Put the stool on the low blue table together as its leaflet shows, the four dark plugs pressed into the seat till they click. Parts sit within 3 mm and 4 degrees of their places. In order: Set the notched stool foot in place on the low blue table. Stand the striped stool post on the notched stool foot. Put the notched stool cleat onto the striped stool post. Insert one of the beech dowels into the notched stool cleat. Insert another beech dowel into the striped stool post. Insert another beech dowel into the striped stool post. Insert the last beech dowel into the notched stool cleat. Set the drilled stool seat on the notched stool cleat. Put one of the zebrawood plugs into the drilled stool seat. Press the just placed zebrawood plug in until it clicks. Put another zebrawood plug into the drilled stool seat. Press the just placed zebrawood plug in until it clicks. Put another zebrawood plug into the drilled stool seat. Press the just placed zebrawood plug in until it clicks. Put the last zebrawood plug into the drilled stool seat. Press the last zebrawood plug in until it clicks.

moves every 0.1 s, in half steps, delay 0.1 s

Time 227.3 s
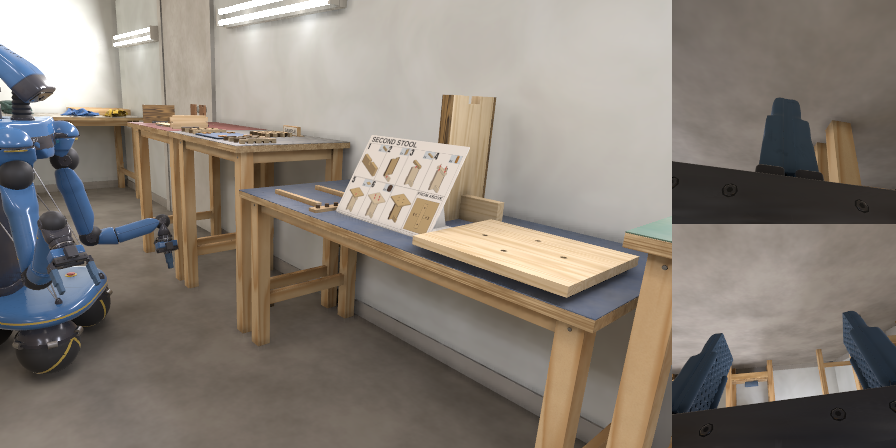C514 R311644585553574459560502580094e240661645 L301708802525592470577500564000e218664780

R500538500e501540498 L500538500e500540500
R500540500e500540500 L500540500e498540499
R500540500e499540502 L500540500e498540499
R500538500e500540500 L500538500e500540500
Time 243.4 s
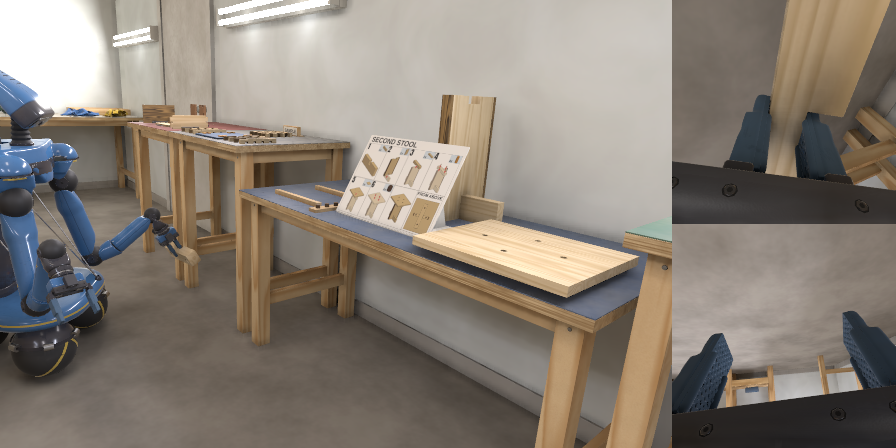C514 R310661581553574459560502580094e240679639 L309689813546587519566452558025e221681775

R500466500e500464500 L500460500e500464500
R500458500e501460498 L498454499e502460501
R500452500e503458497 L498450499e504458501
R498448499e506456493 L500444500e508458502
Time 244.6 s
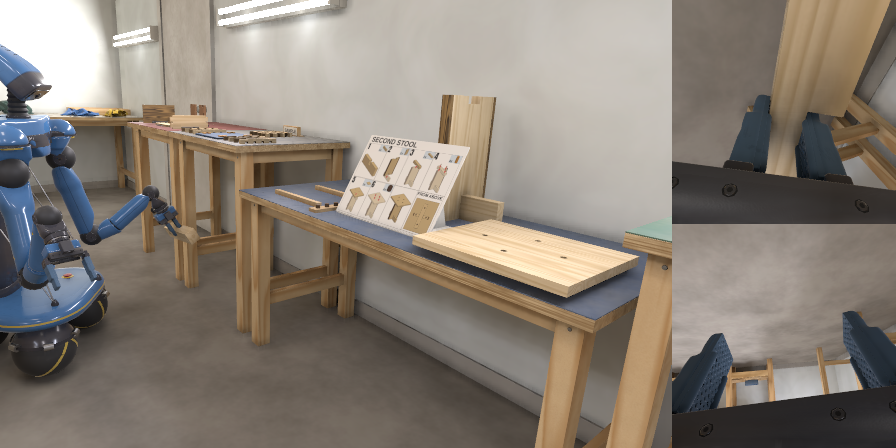C514 R310634581553574459560502580094e241652638 L309661813546587519566452558025e222655775

R500458500e501460498 L501454498e502460501
R499460498e500460500 L501456498e502460501
R499462498e498460501 L500456500e500460500
R500460500e500460500 L498454499e500460500
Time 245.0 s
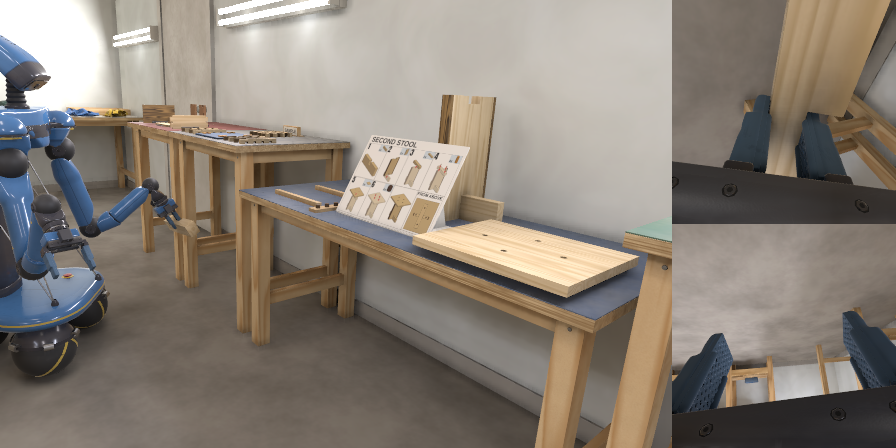C514 R310625581553574459560502580094e241643638 L309652813546587519566452558025e222646775

R500458500e502460501 L498454499e502460501
R500460500e500460500 L498456499e500460500
R498460499e499460502 L498456499e500460500
R498462499e499460502 L500458500e500460500
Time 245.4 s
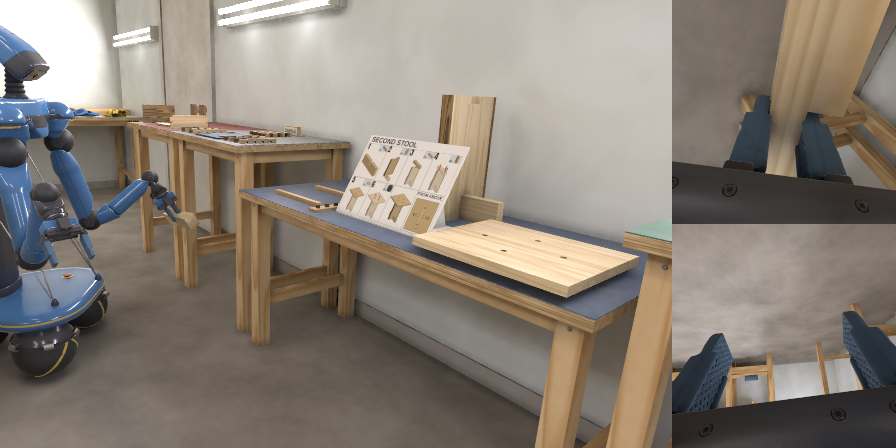C514 R310616581553574459560502580094e241634638 L309643813546587519566452558025e222637775

R500462500e499460502 L500456500e500460500
R500458500e501460498 L498454499e502460501
R498462499e500462500 L498456499e500460500
R498460499e500460500 L500456500e502460501
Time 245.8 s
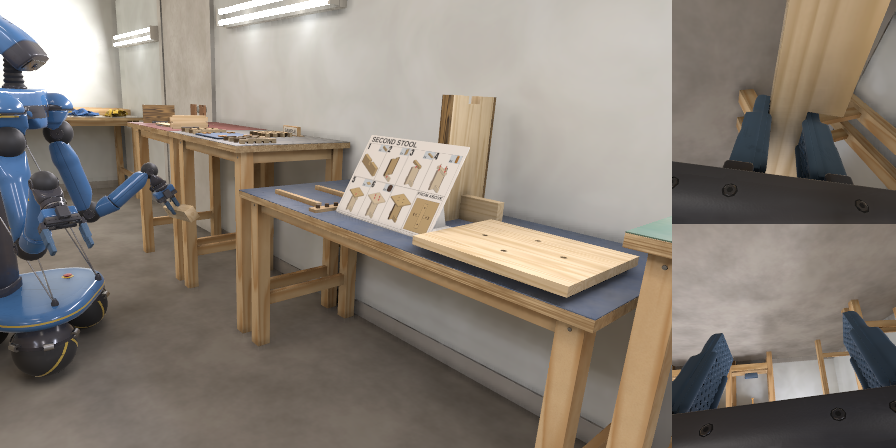C514 R310607581553574459560502580094e241626638 L309634813546587519566452558025e222629775

R500460500e500460500 L498456499e502460501
R500460500e500460500 L498456499e500460500
R498460499e500460500 L498456499e500460500
R498460499e500460500 L500456500e500460500
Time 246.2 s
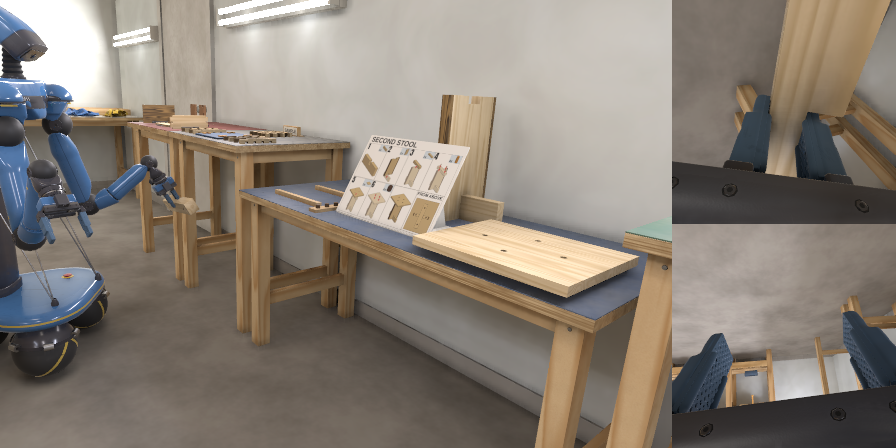C514 R310598581553574459560502580094e241617638 L309626813546587519566452558025e222620775

R500460500e500460500 L500454500e502460501
R500460500e500460500 L498454499e502460501
R499460498e500460500 L499454498e500460500
R499460498e500460500 L499456498e500460500
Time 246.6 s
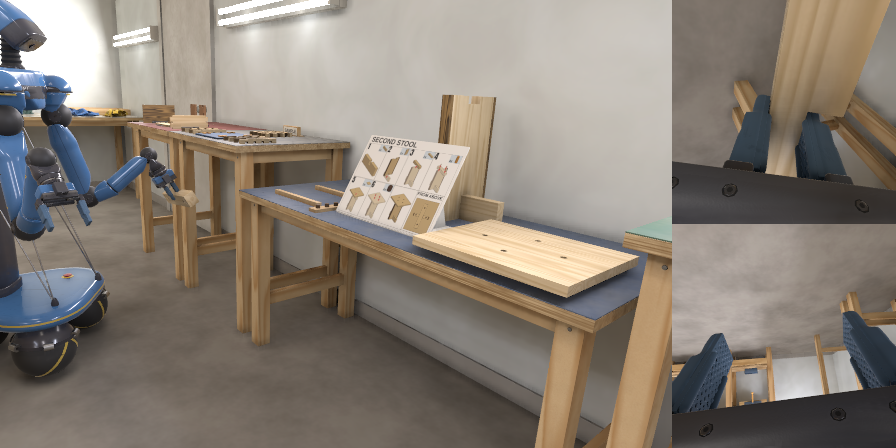C514 R310590581553574459560502580094e241608638 L309617813546587519566452558025e222611775

R500462500e499460502 L498458499e500460500
R500460500e499460502 L498458499e500460500
R498460499e500460500 L500456500e500460500
R498460499e500460500 L500454500e502460501
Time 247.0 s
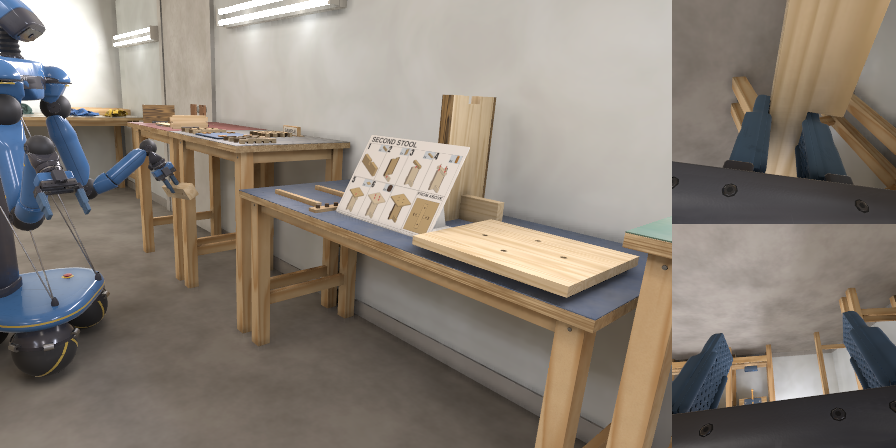C514 R310581581553574459560502580094e241599638 L309608813546587519566452558025e222602775

R498460499e500460500 L498454499e502460501
R500460500e500460500 L498456499e500460500
R500462500e499460502 L498458499e500460500
R498466499e497462503 L498460499e498460499
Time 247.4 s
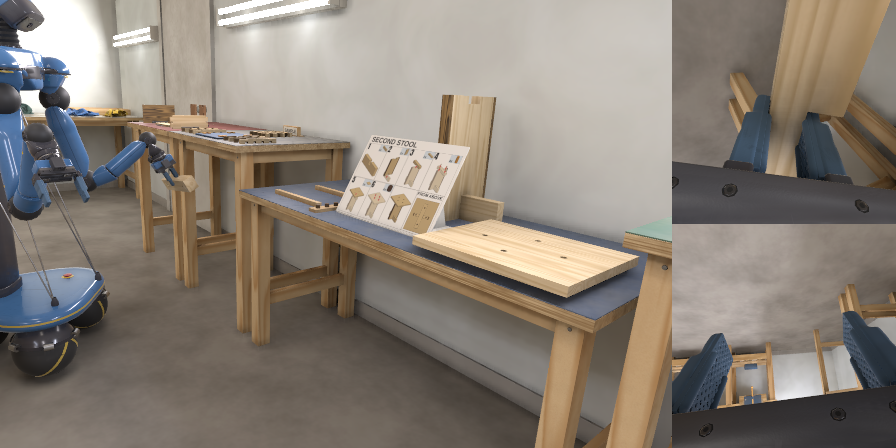C514 R310572581553574459560502580094e241590638 L309599813546587519566452558025e222593775

R498470499e492464506 L498464499e496462499
R498476499e494470505 L500472500e496470499
R501482498e498480501 L500480500e498480499
R501490498e500490500 L499486498e500490500
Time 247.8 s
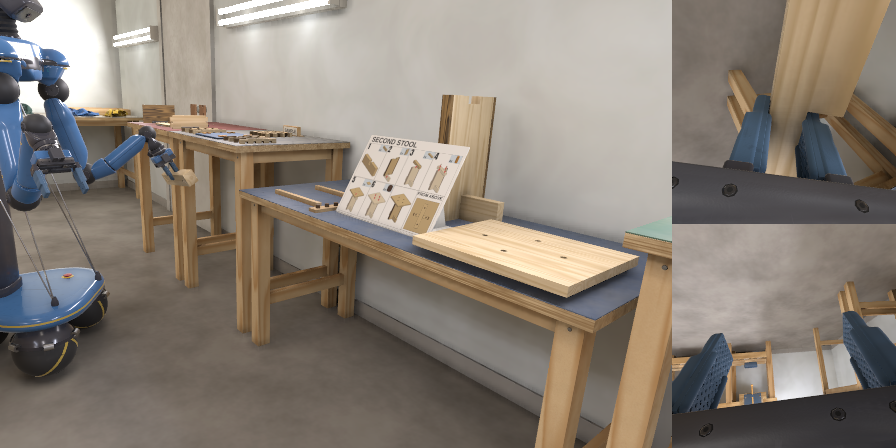C514 R310567581553574459560502580094e240584639 L309594813546587519566452558025e221587775

hold
hold
hold
R498494499 L498490499
R498486499e501488498 L498482499e502488501
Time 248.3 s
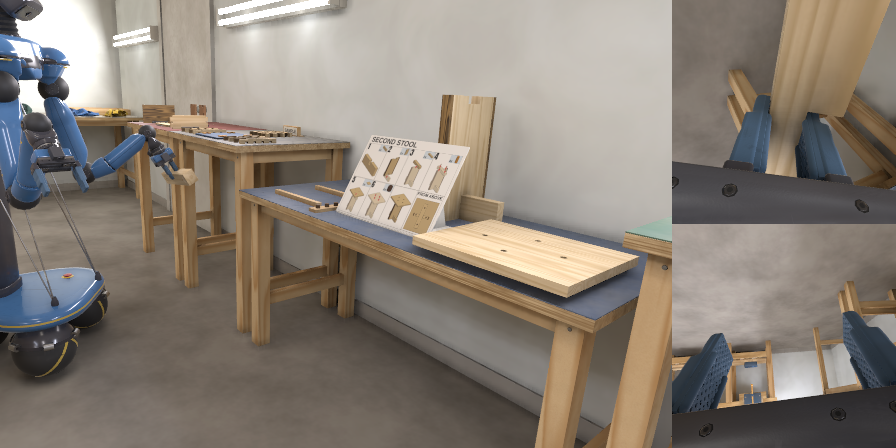C514 R310567581553574459560502580094e240584639 L309594813546587519566452558025e221586775

R498476499e500476500 L500470500e502474501
R498466499e499464502 L500460500e500464500
R498458499e501460498 L498454499e502460501
R500450500e506456493 L498446499e506458502
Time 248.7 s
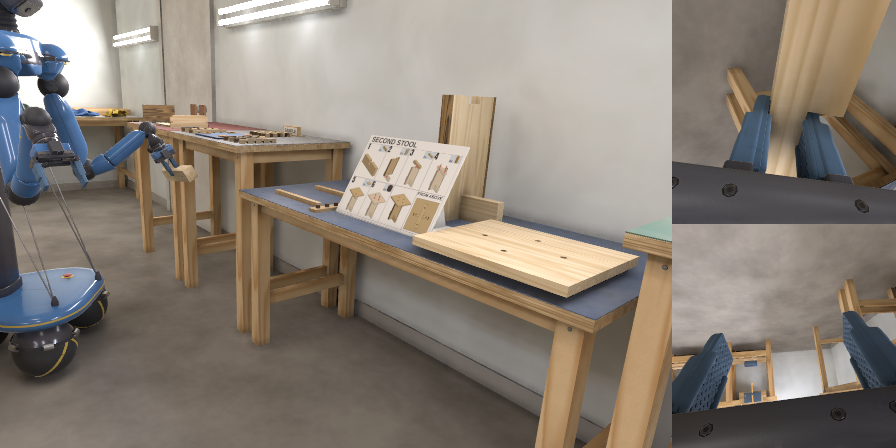C514 R310560581553574459560502580094e240577639 L309587813546587519566452558025e221579775

R500450500e506458495 L498446499e506458502
R498454499e503458497 L498450499e504458501
R498462499e500460500 L498456499e500460500
R499462498e500460500 L498456499e500460500
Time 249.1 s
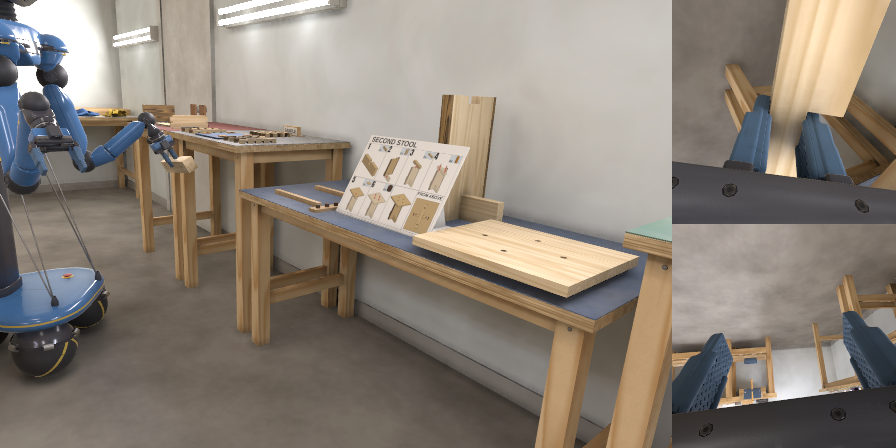C514 R310550581553574459560502580094e241567638 L309577813546587519566452558025e222570775

R498460499e500460500 L498454499e502460501
R500460500e500460500 L498456499e502460501
R500460500e500460500 L498456499e502460501
R498460499e500460500 L498458499e500460500
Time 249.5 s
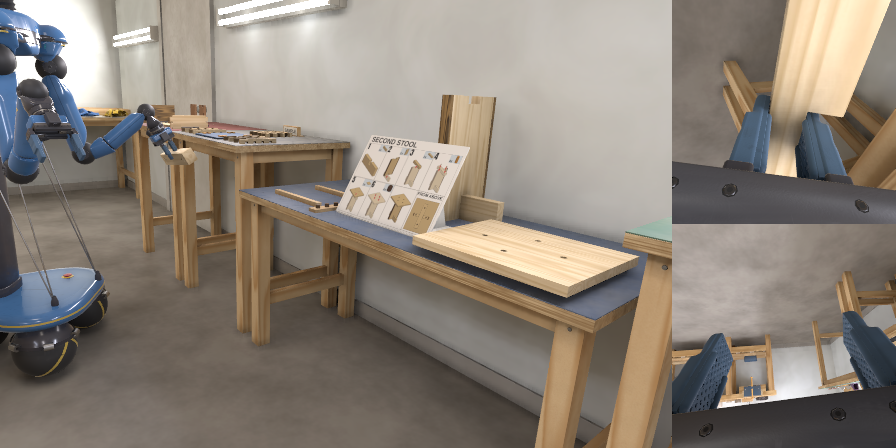C514 R310541581553574459560502580094e241558638 L309568813546587519566452558025e222561775

R498460499e500460500 L498454499e502460501
R498462499e498462501 L499456498e500460500
R499462498e499460502 L501456498e500460500
R499458498e500460500 L498454499e502460501
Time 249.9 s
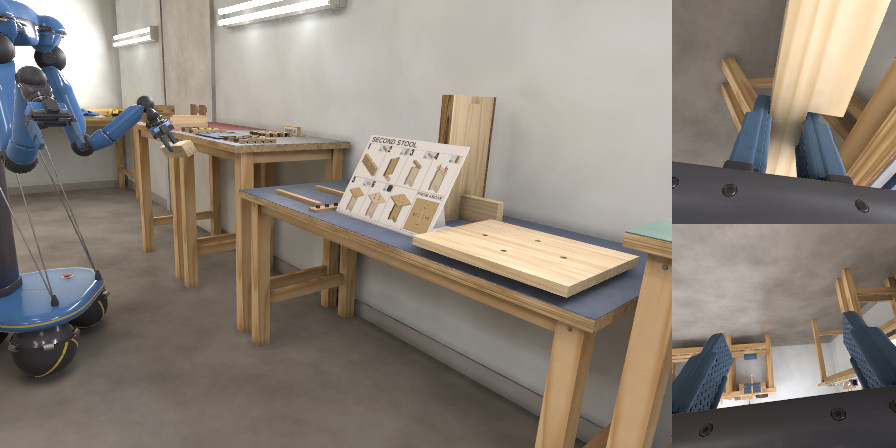C514 R310532581553574459560502580094e241550638 L309559813546587519566452558025e222552775

R498460499e500460500 L498454499e502460501
R498460499e500460500 L498456499e500460500
R500460500e500460500 L498456499e500460500
R500460500e500460500 L498456499e500460500
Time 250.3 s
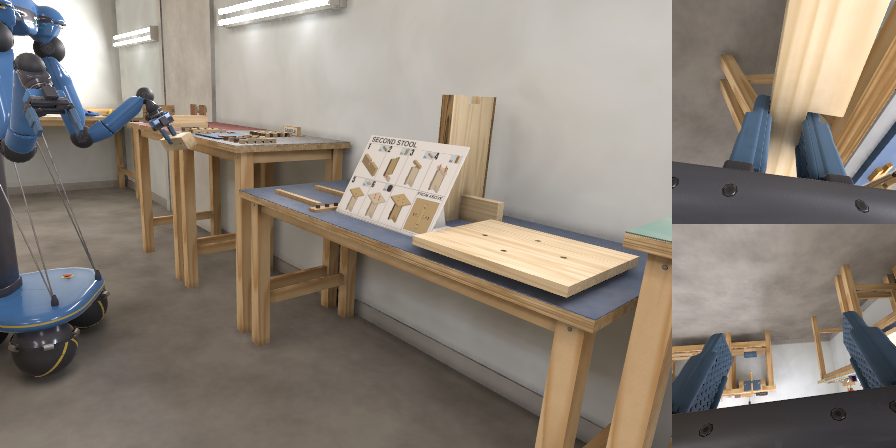C514 R310523581553574459560502580094e241541638 L309550813546587519566452558025e222544775

R498462499e498460501 L498458499e500460500
R498468499e494462505 L498464499e496460499
R498478499e492470506 L499474498e494468498
Re495486503 L499484498e496484499
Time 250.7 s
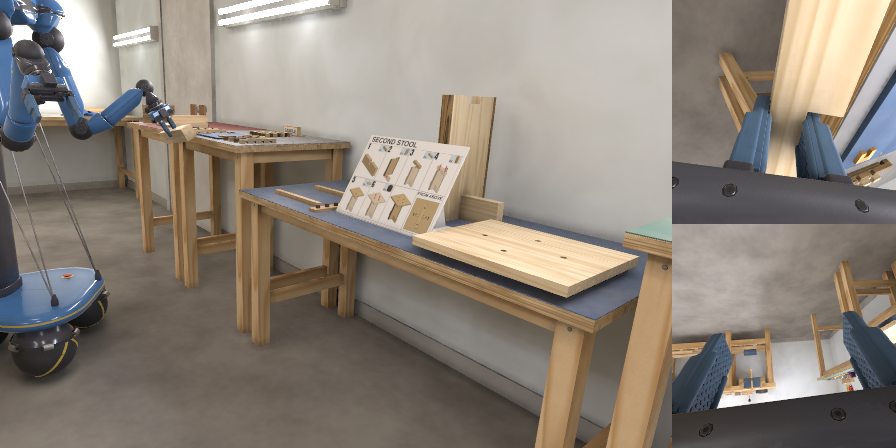C514 R310516581553574459560502580094e240533639 L309543813546587519566452558025e221535775

L498492499
R501498498
hold
hold
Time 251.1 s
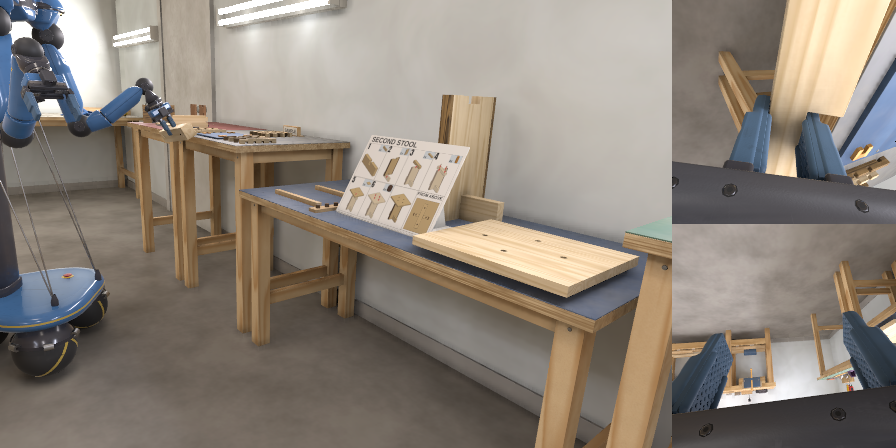C514 R310515581553574459560502580094e240533639 L309542813546587519566452558025e221535775

L501476498489480486500
L502460499477462472500
L502454501473458469500
L502456501473458471500
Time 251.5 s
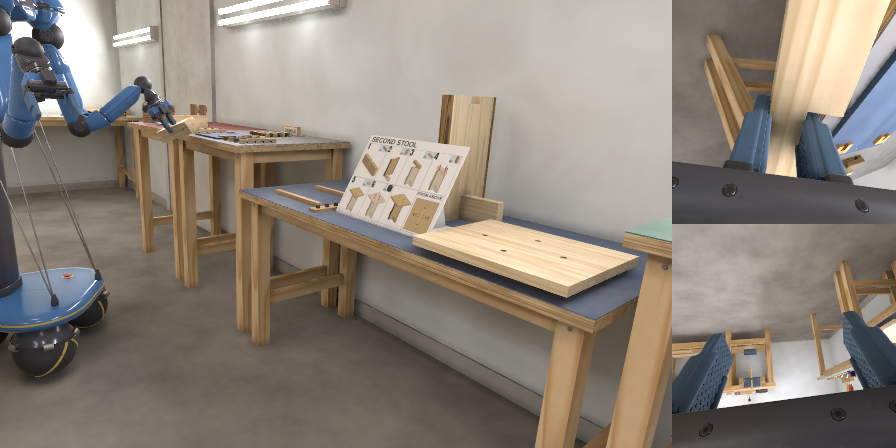C514 R310515581553574459560502580094e240532639 L310538813553583519547453574025e219536774

R498498499 L502456501470458475500
L501458502468460474500
L503460503465460475500
L501462502465460477500
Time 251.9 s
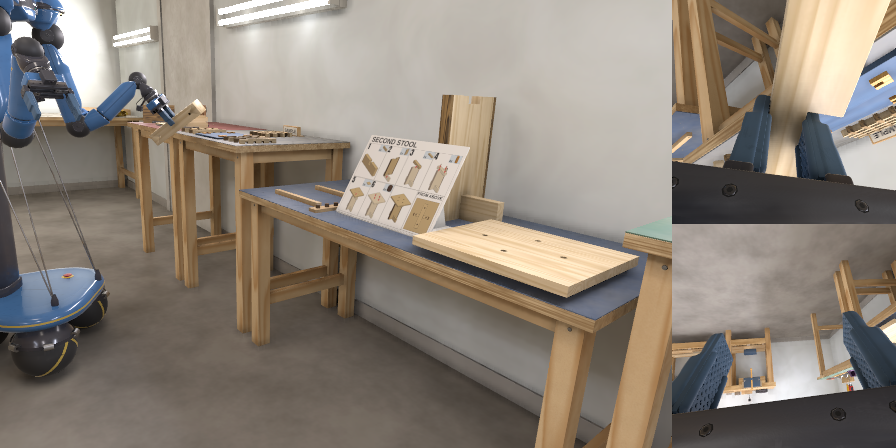C514 R310515581553574459560502580094e240532639 L311529813563576518511469594025e219536775

L503460505465460477500
L502464507465460477500
L504464507463462477500
L504466507461464478500
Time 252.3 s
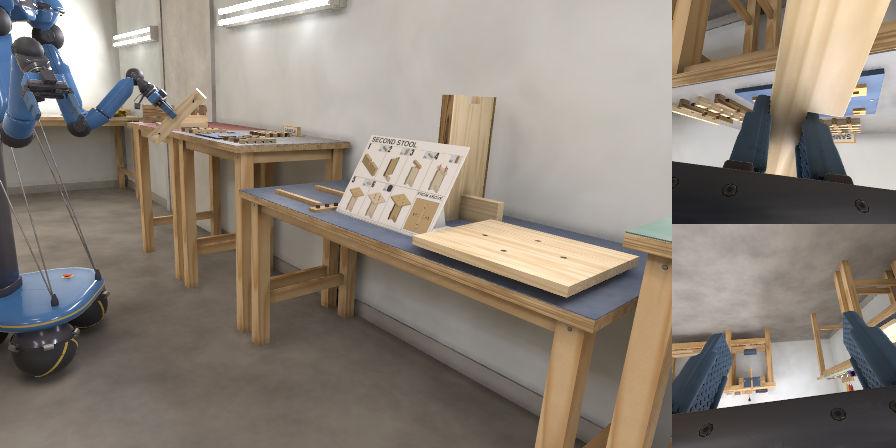C514 R310515581553574459560502580094e240532639 L312522815570570518476498597025e219535776

L506466508460464480500
L507466510460462480500
L509466511460464480500
L511466514460466480500
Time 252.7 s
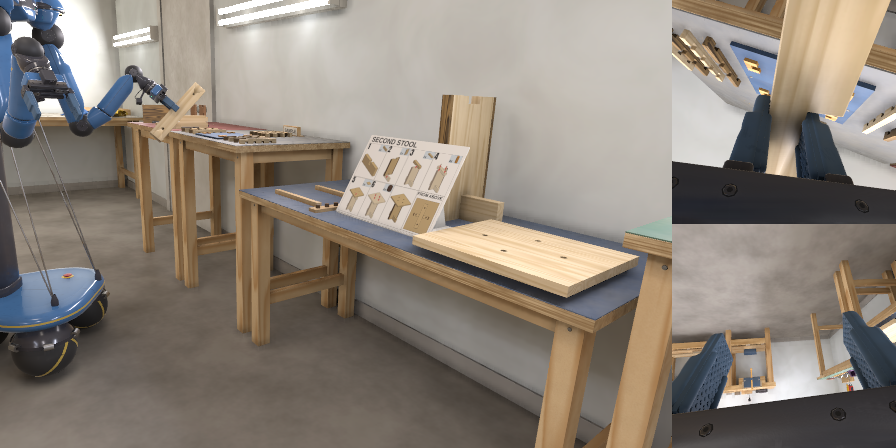C514 R310515581553574459560502580094e240532639 L313515817575564518452534581025e222535778

L510466515460466480500
L512464516459466478500
L516464517459466478500
L518464518458468480500
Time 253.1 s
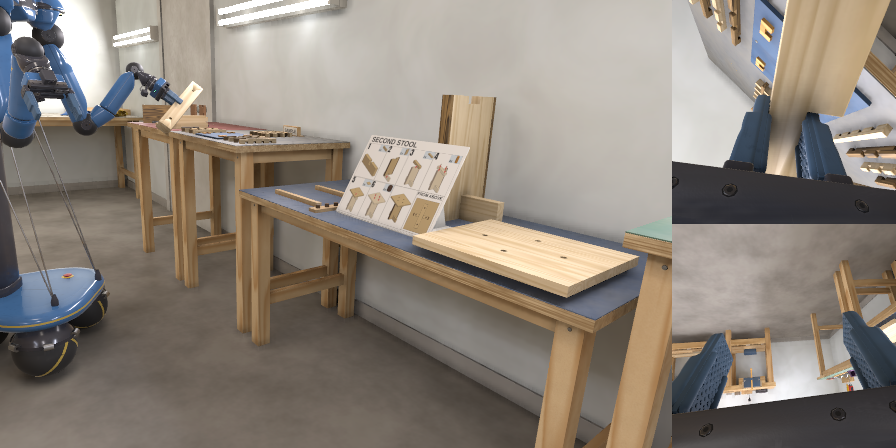C514 R310515581553574459560502580094e240532639 L317509821580558518442565549025e225533781

L517460520456470479500
L519458522457470477500
L521458523457470477500
L521460521459472478500
